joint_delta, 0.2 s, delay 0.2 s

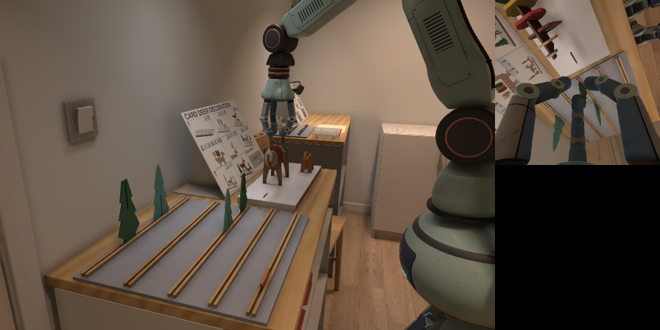R joints 21 13 102 4 57 -140, 430 -163 224, 3 0 -100, -45 89 -1, 21, tips 0 -18 147, 16 9 147, -16 10 147. Torso joints 285. Base. Camera 205 824 422, 29 -91 -29, -95 -30 0

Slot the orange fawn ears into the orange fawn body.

R395459608511430441499t500500500i500500500m500500500 B500500500
